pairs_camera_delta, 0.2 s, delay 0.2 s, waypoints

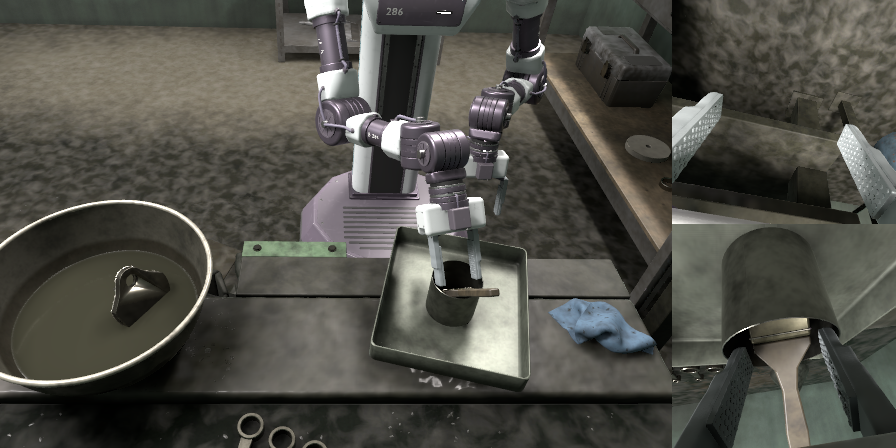R 216 98 920, 14 99 8, 97 -16 21, 58. L 322 -36 1226, -2 88 48, 100 1 3, 104. Camera 1348, 3 -73 -69

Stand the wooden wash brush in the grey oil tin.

R: position x=-6 y=-56 z=-17 rotation rx=-0.2 ry=-0.2 rz=-0.1 grip=+18 | L: position x=+0 y=+0 z=+0
